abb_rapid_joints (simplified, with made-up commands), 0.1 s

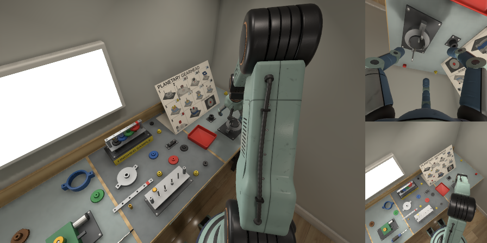R joints 53 24 110 1 18 -47, 301 -460 149, 15 -36 -92, 98 -7 19, 97, tips 0 -57 147, 49 28 147, -49 28 147. Torso joints 267. Base. Head -43 46. Camera 32 155 715, 50 -48 -72, -69 -73 0
MoveAbsJ [53.0,24.1,110.1,1.4,18.5,-46.8], v10, fine, tool0;
g_MoveTo 97.1;
Set_thumb [0.0,-57.0,146.7];
Set_index [48.6,28.0,146.6];
Set_middle [-49.0,28.2,146.8];
Set_torso [266.9];
Set_base [0.0,0.0,0.0];
Set_head [-43.5,46.0];

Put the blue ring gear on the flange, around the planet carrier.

MoveAbsJ [49.1,18.5,125.8,1.2,-6.1,-41.7], v800, fine, tool0;
g_MoveTo 101.8;
Set_thumb [0.0,-58.8,146.6];
Set_index [51.1,29.2,146.3];
Set_middle [-51.3,29.4,146.5];
Set_base [-0.2,-0.1,0.0];
Set_head [-43.4,46.0];
